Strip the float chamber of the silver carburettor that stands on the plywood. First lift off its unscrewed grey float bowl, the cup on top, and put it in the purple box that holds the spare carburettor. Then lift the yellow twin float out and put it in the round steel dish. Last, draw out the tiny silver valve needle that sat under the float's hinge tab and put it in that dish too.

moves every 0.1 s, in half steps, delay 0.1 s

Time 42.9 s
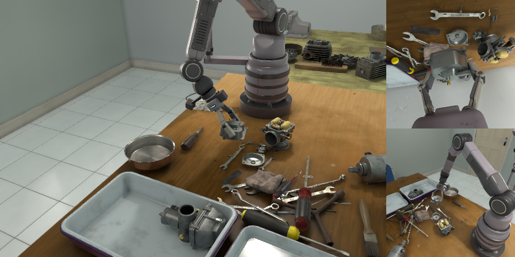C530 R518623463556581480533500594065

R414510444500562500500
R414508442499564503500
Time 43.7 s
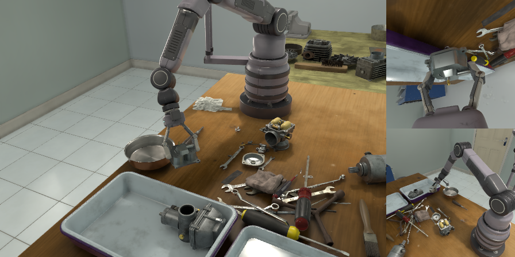C530 R481627439519580444595500532065

R414510442501562502500
R416512443499560503500
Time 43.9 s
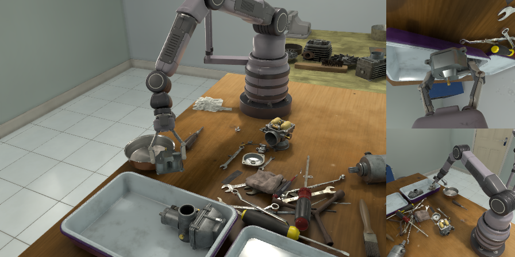C530 R472628434506581441600500510065

R426524449498554501500
R441536458498544501500
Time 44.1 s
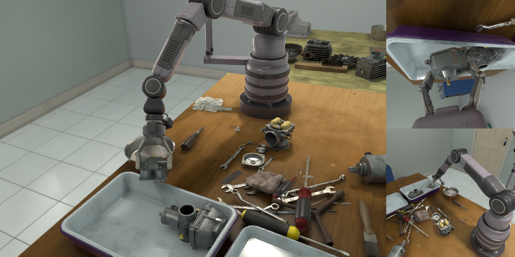C530 R463629428493581441599500488065

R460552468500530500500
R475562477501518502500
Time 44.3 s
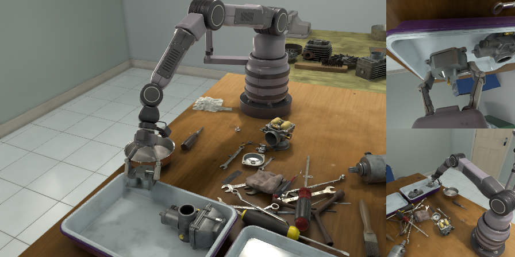C530 R457633423484580443596499472065

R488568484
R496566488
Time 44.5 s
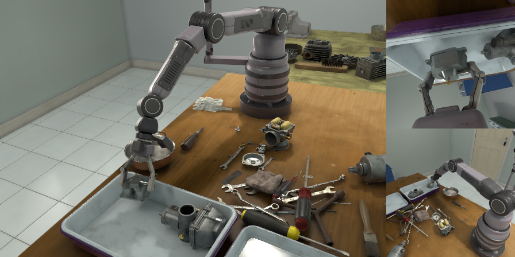C530 R454639421479581444594500465065

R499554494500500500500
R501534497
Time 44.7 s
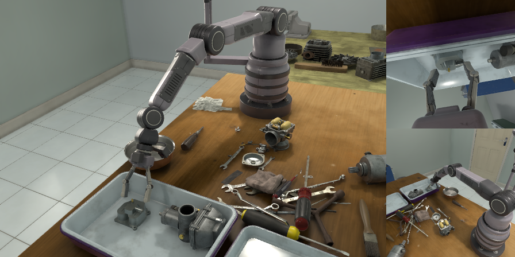C530 R453646419478581445593500464052

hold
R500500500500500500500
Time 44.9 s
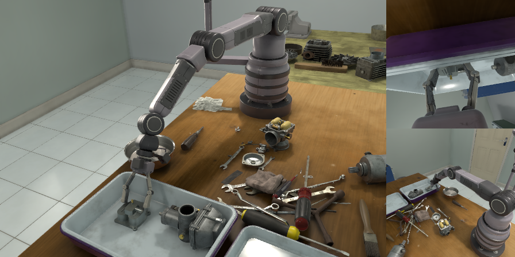C530 R453649419478580444593501464052

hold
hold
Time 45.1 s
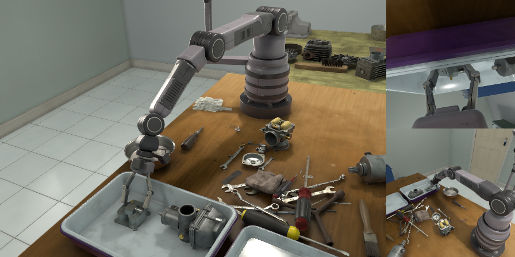C530 R453649419477580444593501463052

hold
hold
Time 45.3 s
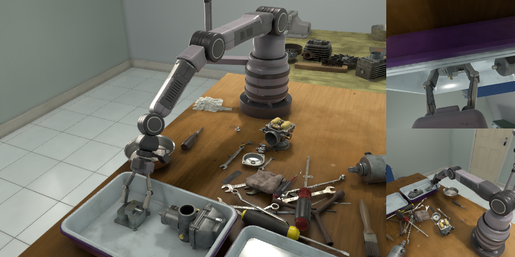C530 R453648419477580444593501463052

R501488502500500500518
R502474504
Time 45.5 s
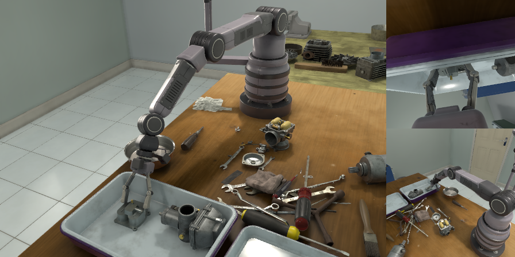C530 R453649419477580444593501463052

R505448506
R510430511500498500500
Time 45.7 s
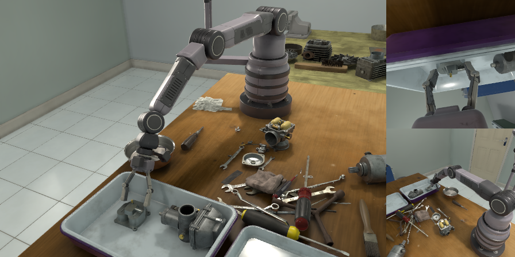C530 R453646419477580444593501463056

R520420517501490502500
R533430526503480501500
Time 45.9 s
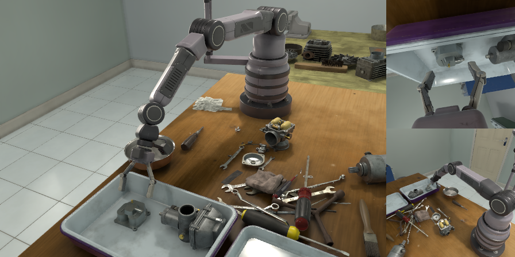C530 R454639420478580444593501464070

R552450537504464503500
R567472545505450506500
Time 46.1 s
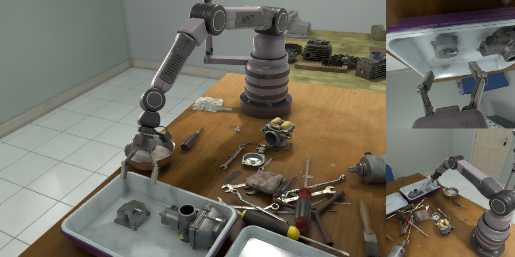C530 R457632423481580443595502470070

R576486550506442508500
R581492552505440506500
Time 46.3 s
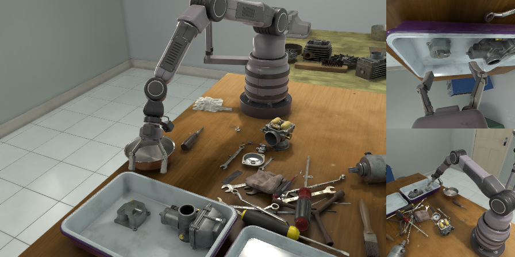C530 R464628428489581442599504486070

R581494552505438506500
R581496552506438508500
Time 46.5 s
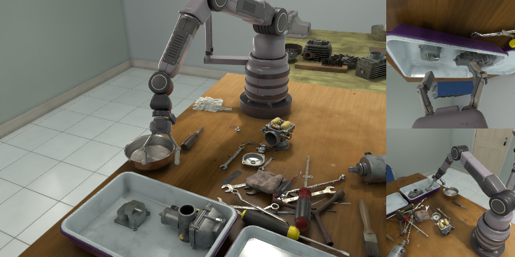C530 R472627433499582442600507507070

R583496551506438508500
R584494552505438506500
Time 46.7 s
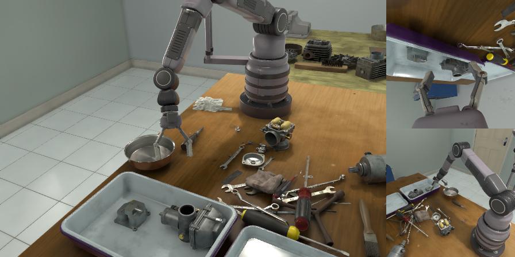C530 R480627438509583445595509529070

R582494553505438506500
R581496552505438506500
